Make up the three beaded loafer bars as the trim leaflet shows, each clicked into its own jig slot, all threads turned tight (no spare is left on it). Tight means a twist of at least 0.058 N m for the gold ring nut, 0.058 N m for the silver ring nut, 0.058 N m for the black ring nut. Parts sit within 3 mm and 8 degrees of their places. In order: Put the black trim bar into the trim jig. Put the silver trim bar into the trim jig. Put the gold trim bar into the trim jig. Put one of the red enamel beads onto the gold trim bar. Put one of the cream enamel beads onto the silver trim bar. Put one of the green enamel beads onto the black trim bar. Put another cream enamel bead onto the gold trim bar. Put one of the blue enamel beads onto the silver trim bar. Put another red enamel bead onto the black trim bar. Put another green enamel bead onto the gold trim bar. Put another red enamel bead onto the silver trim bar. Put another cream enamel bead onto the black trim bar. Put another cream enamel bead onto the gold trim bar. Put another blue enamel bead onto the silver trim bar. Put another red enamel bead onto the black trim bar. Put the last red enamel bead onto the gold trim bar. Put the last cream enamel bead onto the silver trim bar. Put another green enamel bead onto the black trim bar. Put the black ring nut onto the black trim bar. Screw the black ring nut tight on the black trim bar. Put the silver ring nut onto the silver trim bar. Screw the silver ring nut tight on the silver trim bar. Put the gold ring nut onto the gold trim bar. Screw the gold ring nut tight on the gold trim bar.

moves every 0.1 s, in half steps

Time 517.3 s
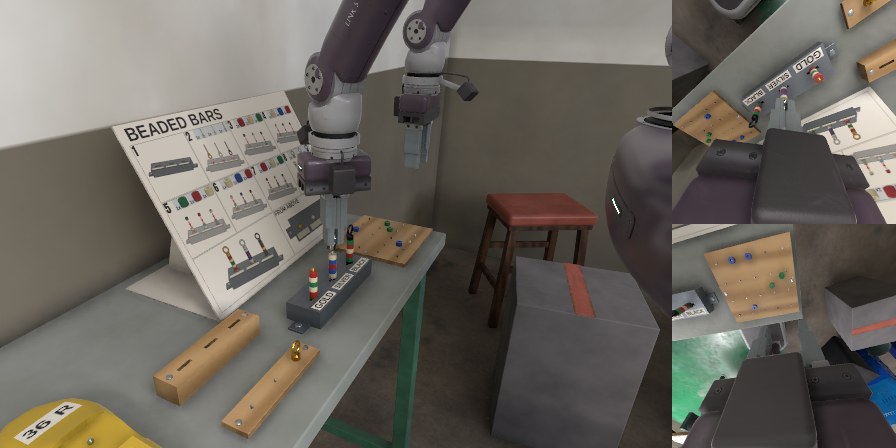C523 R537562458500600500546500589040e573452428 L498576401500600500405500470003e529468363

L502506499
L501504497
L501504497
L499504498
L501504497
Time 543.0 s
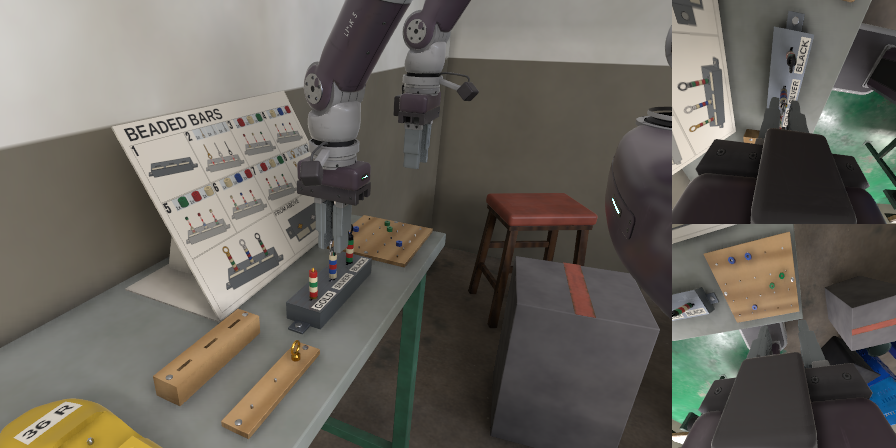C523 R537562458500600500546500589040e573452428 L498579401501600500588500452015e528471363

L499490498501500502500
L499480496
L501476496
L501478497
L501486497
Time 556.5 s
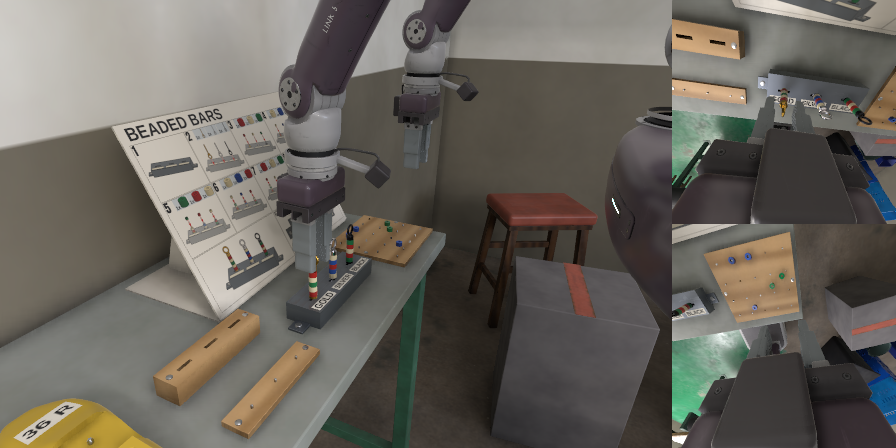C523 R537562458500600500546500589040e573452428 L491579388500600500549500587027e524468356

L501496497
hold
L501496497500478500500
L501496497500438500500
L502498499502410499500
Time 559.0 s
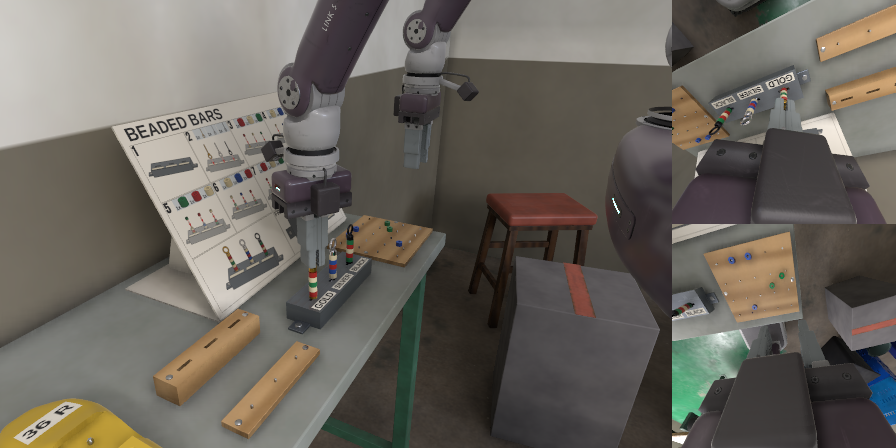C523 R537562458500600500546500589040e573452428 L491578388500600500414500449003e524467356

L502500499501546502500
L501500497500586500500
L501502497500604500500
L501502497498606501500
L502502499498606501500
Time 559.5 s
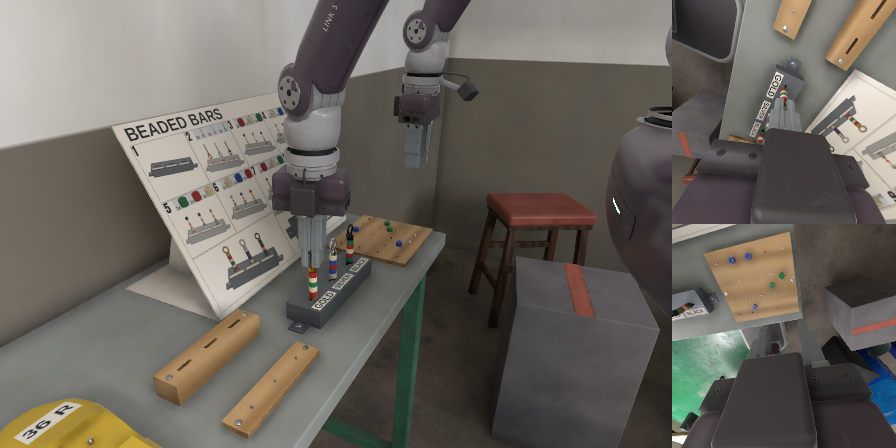C523 R537562458500600500546500589040e573452428 L491578388500600500405500531003e524467356

L501502497498606501500
L501502497500608500500
L501502497500608500500
L502502499499606503500
L501502497499606503500
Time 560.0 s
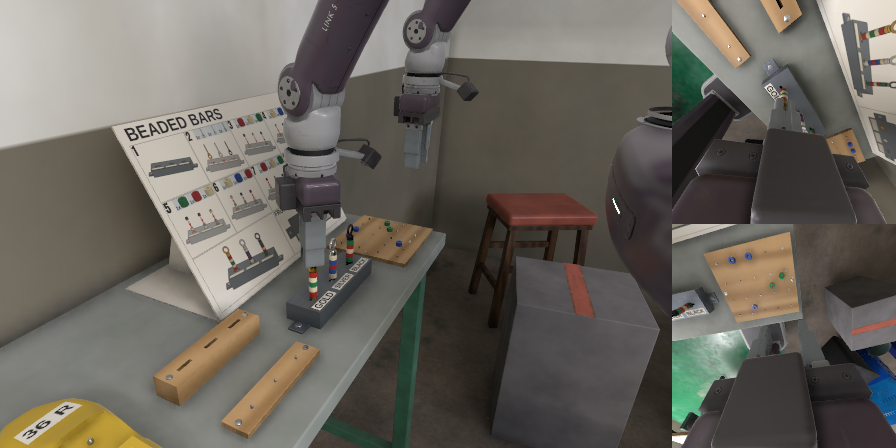C523 R537562458500600500546500589040e573452428 L491578388500600500478500597004e524467356

L501502497500606500500
L501502497498606501500
L503502497499608503500
L503502497500608500500
L501502497498608501500
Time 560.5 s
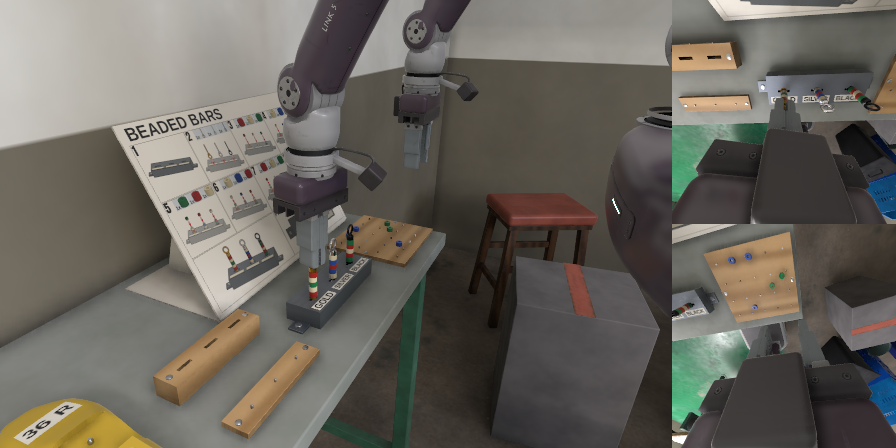C523 R537562458500600500546500589040e573452428 L491578388500600500571500570003e524467356

L503502497499608503500
L501502497498608501500
L501502497498608501500
L501502497500606500500
L501502497498606501500
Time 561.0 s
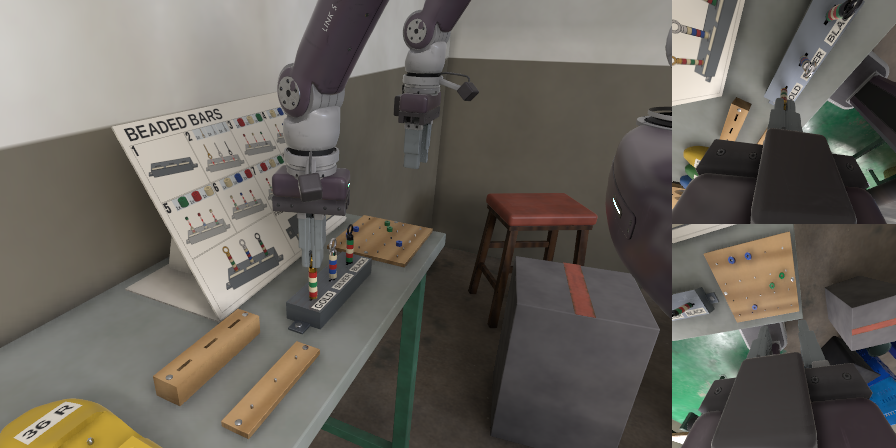C523 R537562458500600500546500589040e573452428 L491578388501600500597499474003e524468356

L501502497499608503500
L501502497501608502500
L501502497499608503500
L501502497499606503500
L501502497498606501500
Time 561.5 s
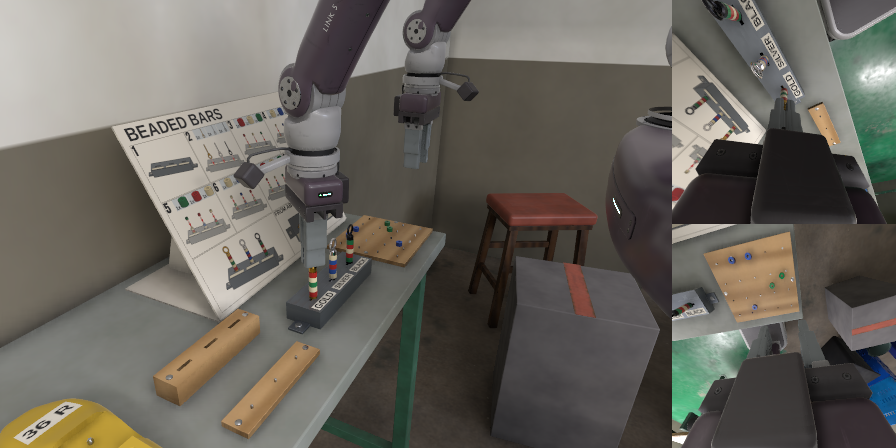C523 R537562458500600500546500589040e573452428 L491578388500600500528500404003e524467356

L501502497500606500500
L501502497501606502500
L501502497501600502500
L501502497500562500500
hold
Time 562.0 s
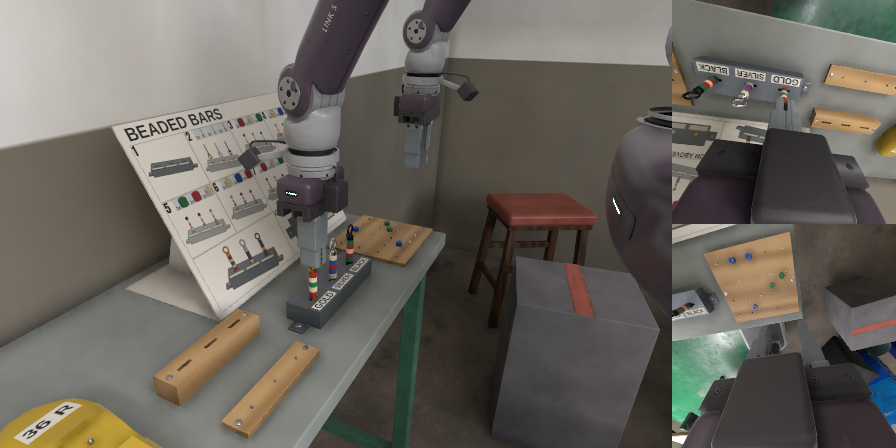C523 R537562458500600500546500589040e573452428 L491578388500600500451500413003e524468356

hold
L501502497501500502500
hold
hold
L501498497500500500500
hold
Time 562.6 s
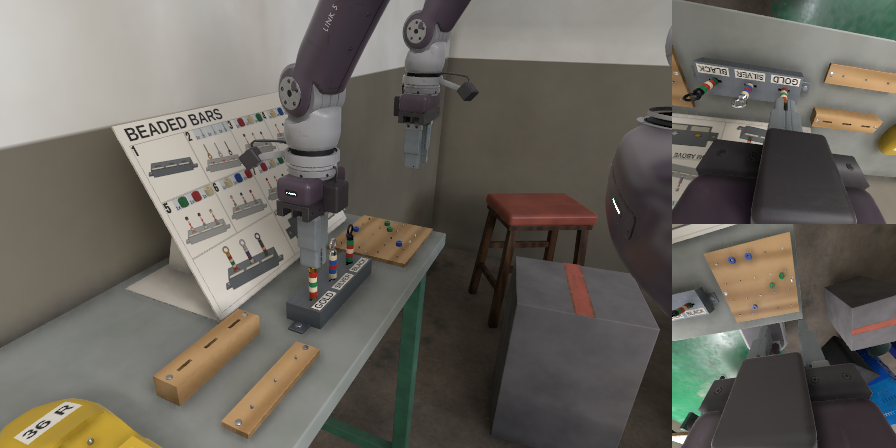C523 R537562458500600500546500589040e573452428 L491578388500600500451500413003e524467356

hold
hold
L501498497500500500524
hold
hold
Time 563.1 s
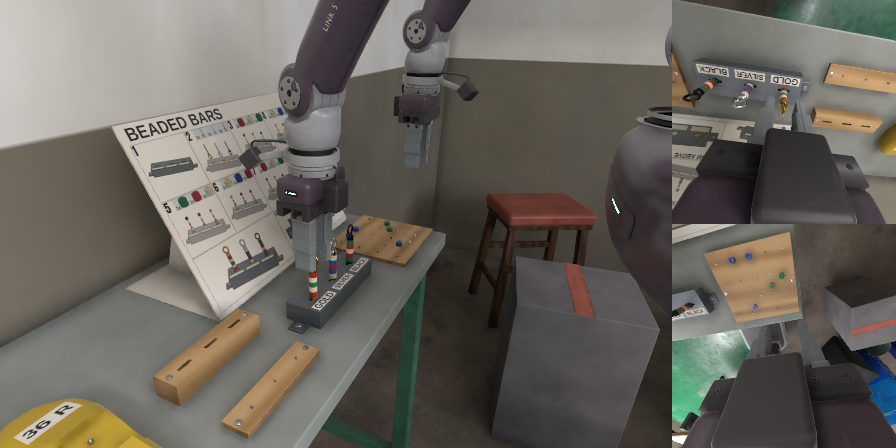C523 R537562458500600500546500589040e573452428 L491578387500600500451500413027e524467356

hold
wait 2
L500500500500496500500
L500500500500462500500
L501498497502418499500
L501498497502396499500
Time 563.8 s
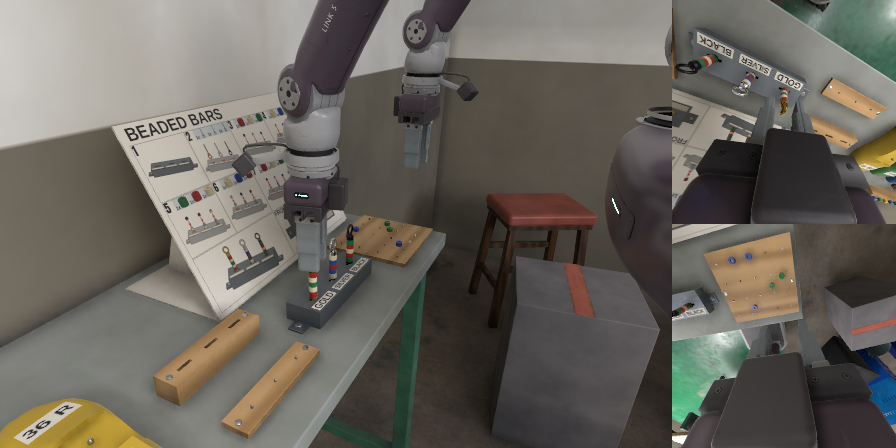C523 R537562458500600500546500589040e573452428 L491578388500600500490500401027e524467356

L501498497500392500500
L501498497500394500500
L501498497500392500500
L501498497500392500500
L502498499502392499500
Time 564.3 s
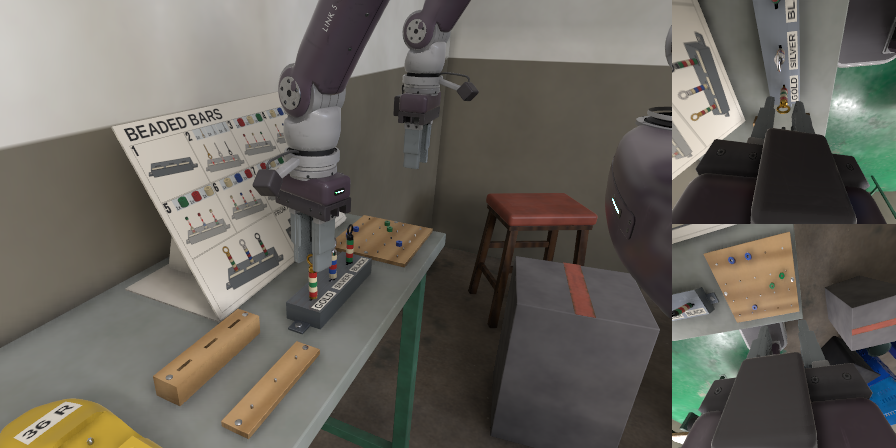C523 R537562458500600500546500589040e573452428 L491578388500600500580500440027e524467356

L502498499502392499500
L501498497500392500500
L501498497500392500500
L501500497502394499500
L499500498502394499500
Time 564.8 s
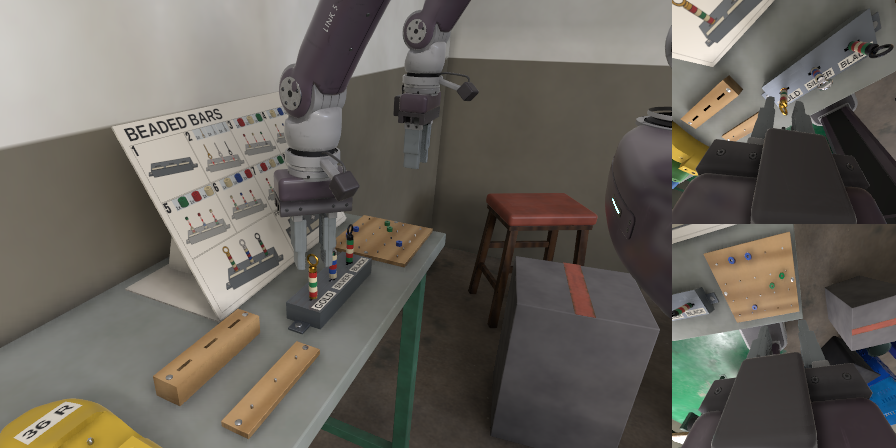C523 R537562458500600500546500589040e573452428 L491578387500600500593500537027e524467356

L499498498502394499500
L502498499502392499500
L502498499502394499500
L501498497502392499500
L501498497502392499500
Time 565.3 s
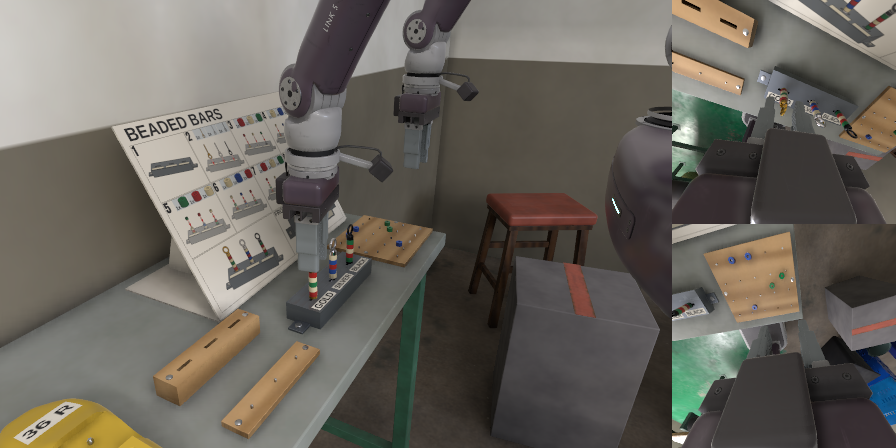C523 R537562458500600500546500589040e573452428 L491578388500600500515500599027e524467356

L501498497499394498500
L501498497499394498500
L502498499502392499500
L502498499503394501500
L501498497500394500500
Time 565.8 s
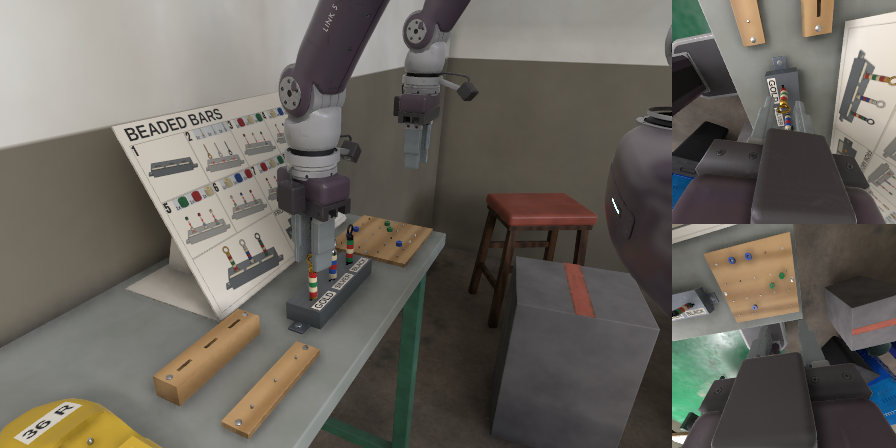C523 R537562458500600500546500589040e573452428 L491578388500600500424500565027e524467356

L501498497502392499500
L501500497502392499500
L501500497500392500500
L499498498500392500500
L502498499502396499500
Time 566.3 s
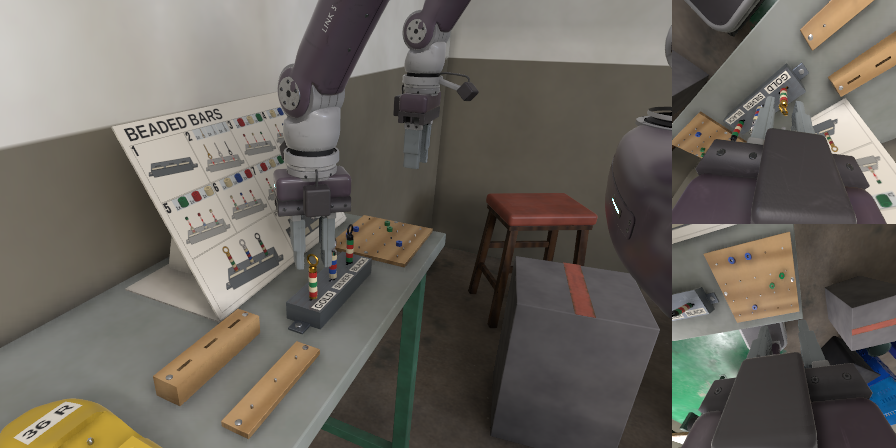C523 R537562458500600500546500589040e573452428 L491578388500600500405500468027e524468356

L501498497502430499500
L501498497500474500500
hold
hold
L501498497501500502473
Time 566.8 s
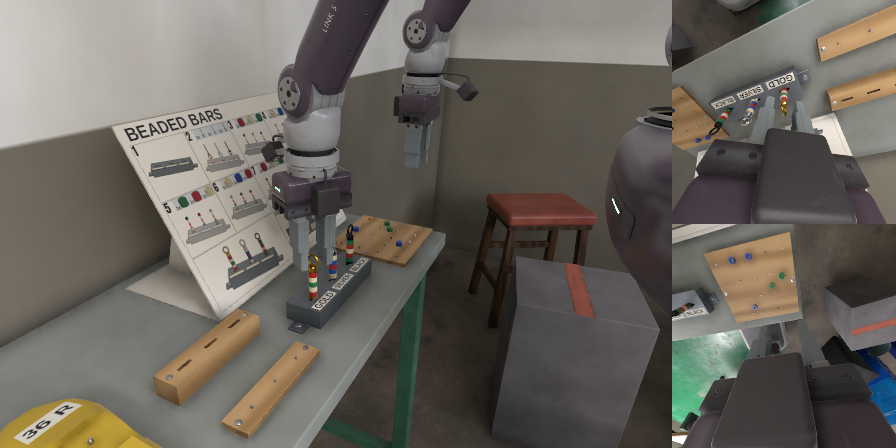C523 R537562458500600500546500589040e573452428 L491578388500600500414500449027e524468356

hold
L501498497500500500500
L500498500
L500498500500504500500
L500498500500538500500
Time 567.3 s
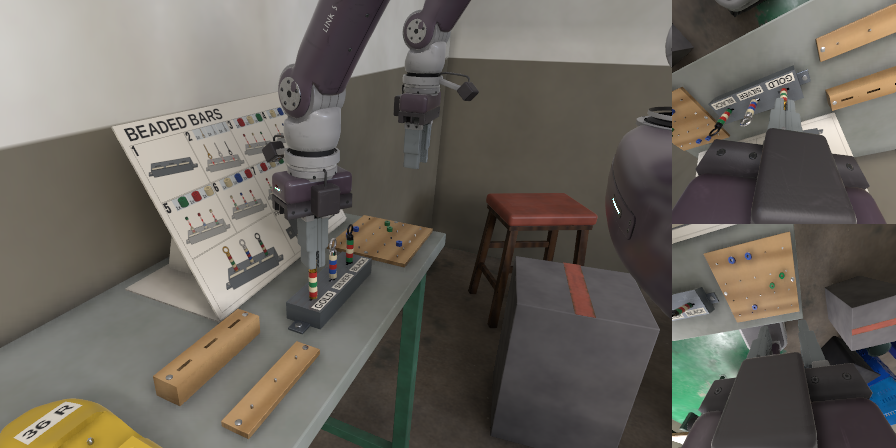C523 R537562458500600500546500589040e573452428 L491578387500600500412500453003e524468356

L500500500500580500500
L501500497501602502500
L501502497501606502500
L501502497500608500500
L501502497500606500500
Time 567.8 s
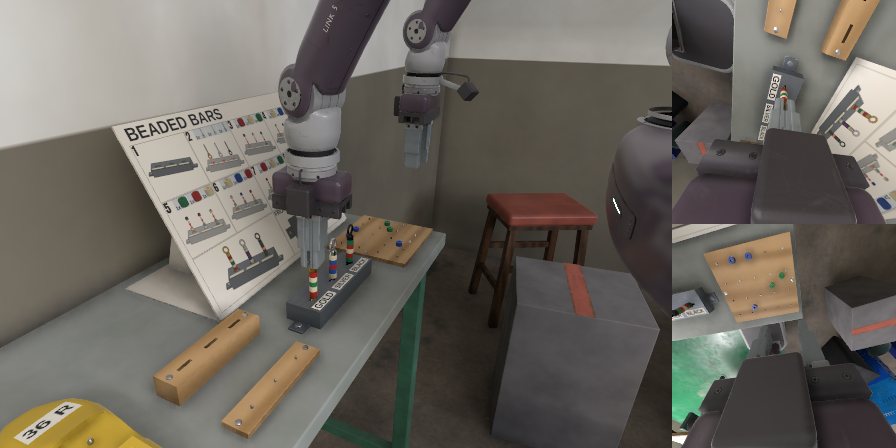C523 R537562458500600500546500589040e573452428 L491578388500600500411500546003e524468356

L501502497498608501500
L501502497498608501500
L501502497500608500500
L501502497500606500500
L501502497499608503500
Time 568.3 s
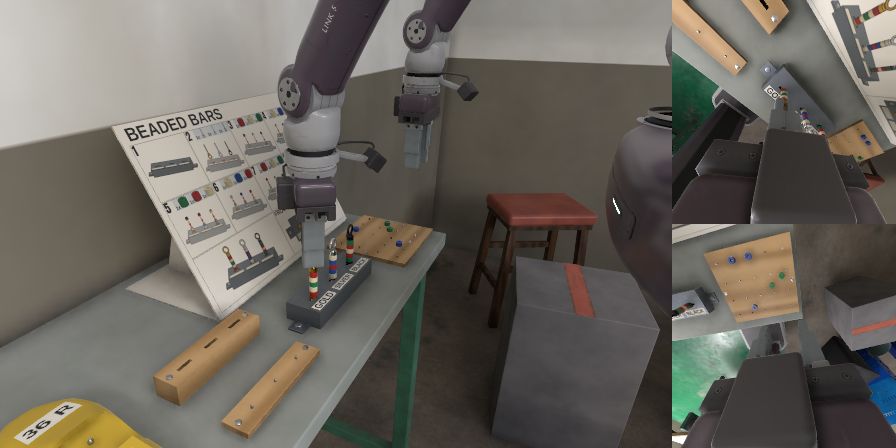C523 R537562458500600500546500589040e573452428 L491578388500600500494500600003e524468356

L501502497499608503500
L501502497498606501500
L501502497500608500500
L501502497500606500500
L501500497499606503500
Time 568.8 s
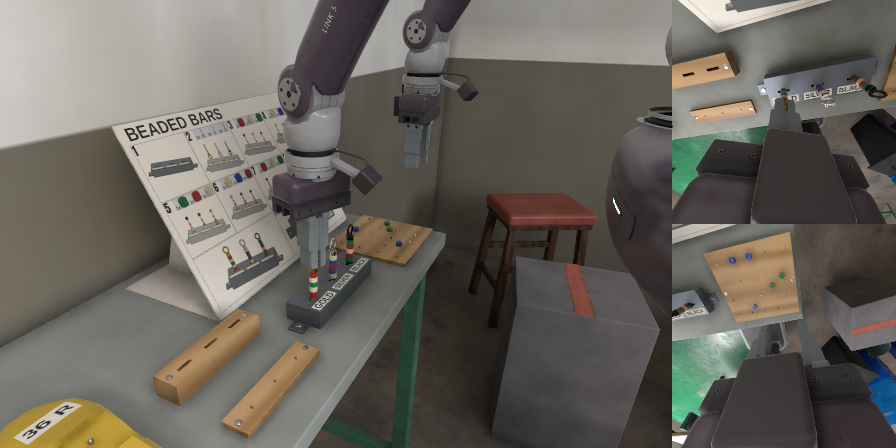C523 R537562458500600500546500589040e573452428 L491578388500600500582500557003e524468356

L501500497499608503500
L499500498498606501500
L499500498500608500500
L501500497501606502500
L501500497501608502500
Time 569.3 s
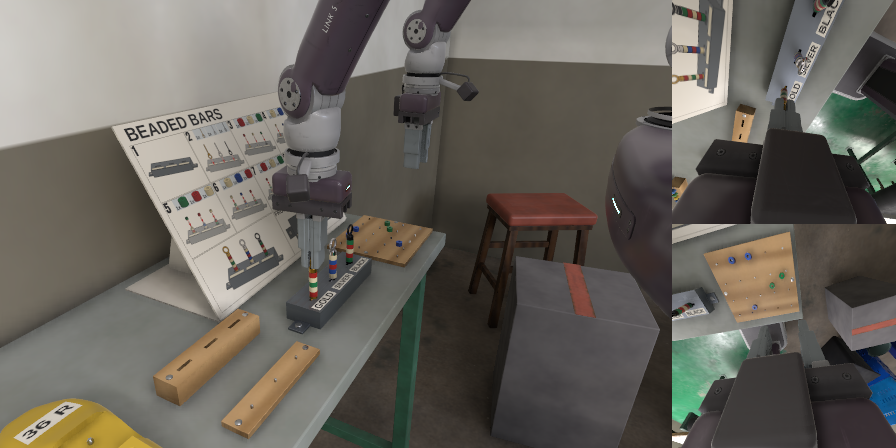C523 R537562458500600500546500589040e573452428 L491579388500600500591500459003e524468356

L501500497499610503500
L499500498498608501500
L499500498498608501500
L499500498501606502500
L499500498501608502500
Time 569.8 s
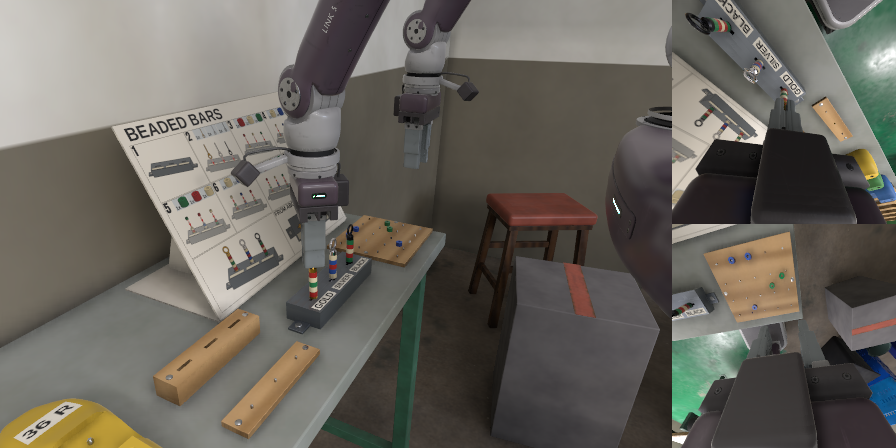C523 R537562458500600500546500589040e573452428 L491579388500600500511500401003e524468356

L499500498501608502500
L499500498501602502500
L499500498501570502500
L499500498501528502500
hold
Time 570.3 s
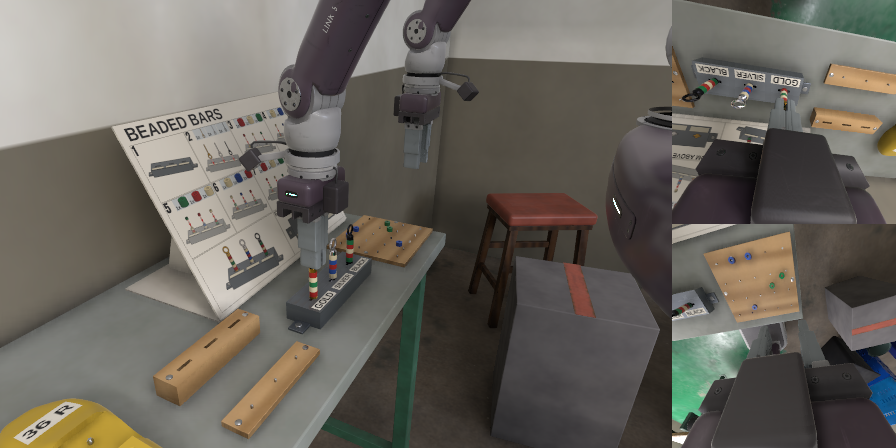C523 R537562458500600500546500589040e573452428 L491579387500600500451500413003e524468356

hold
L499500498500498500524
hold
L499500498501500502500
L502498499
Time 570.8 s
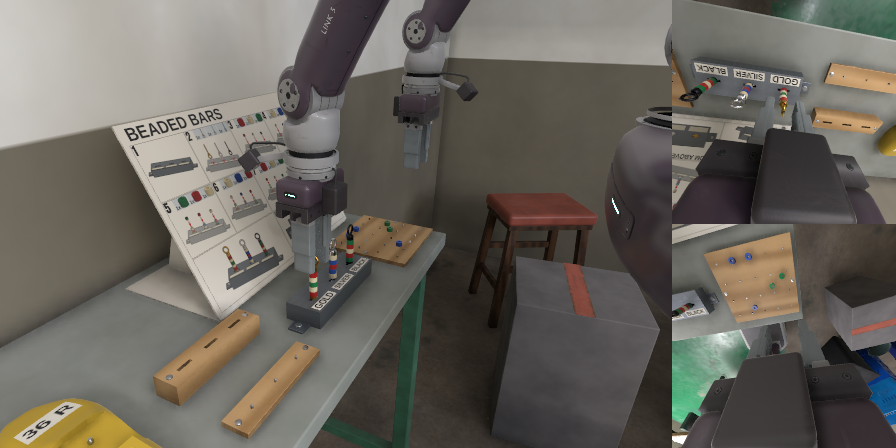C523 R537562458500600500546500589040e573452428 L491579388500600500451500413027e524468356

hold
L501496497
L501496497500482500500
L499498498502440499500
L499498498502406499500
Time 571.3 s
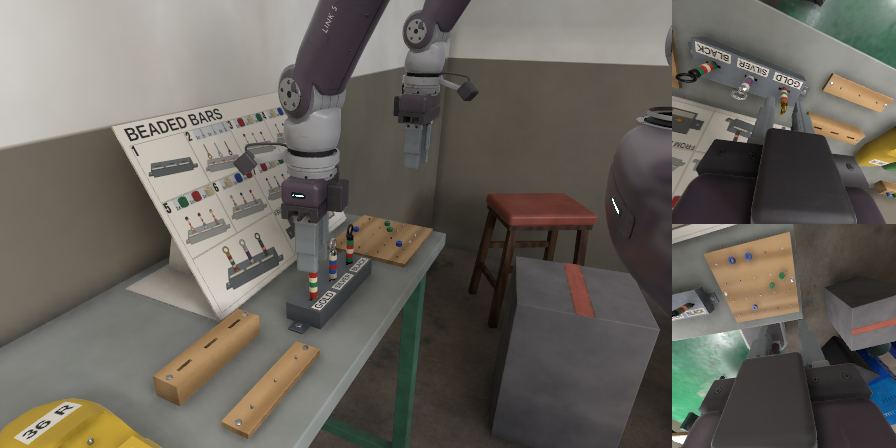C523 R537562458500600500546500589040e573452428 L491579388500600500479500402027e524468356

L501498497500396500500
L502498499500392500500
L502498499502392499500
L501498497502392499500
L501498497502392499500
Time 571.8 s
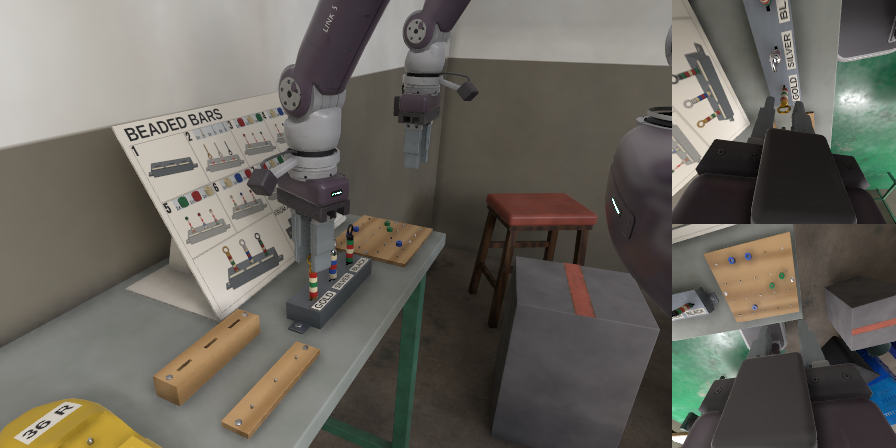C523 R537562458500600500546500589040e573452428 L491578388500600500573500432027e524467356

L501498497500394500500
L501498497499394498500
L501500497502392499500
L501500497502392499500
L501498497502394499500
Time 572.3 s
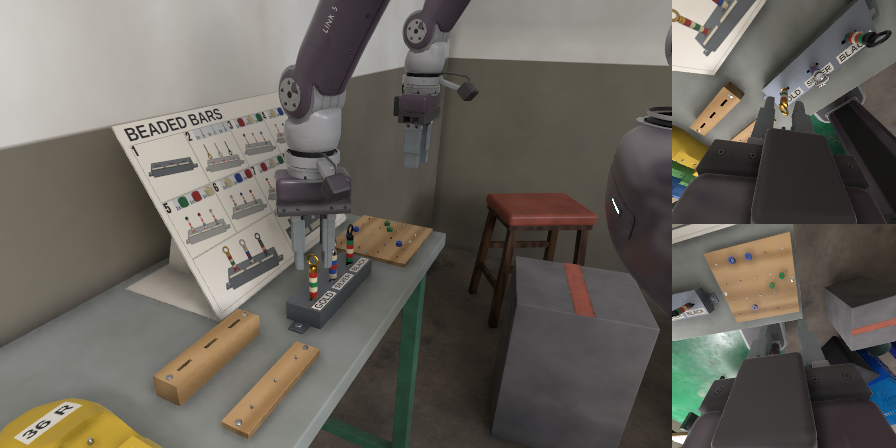C523 R537562458500600500546500589040e573452428 L491579387500600500596500528027e524468356

L500498500500392500500
L502498499500394500500
L501498497502392499500
L501498497502392499500
L501498497502394499500
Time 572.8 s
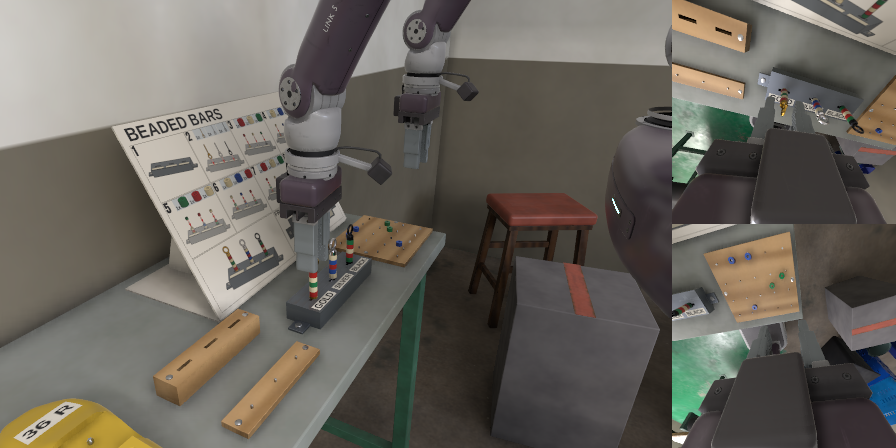C523 R537562458500600500546500589040e573452428 L491578388500600500526500597027e524468356

L501498497502394499500
L501498497502392499500
L502498499502394499500
L502498499502394499500
L499498498502392499500
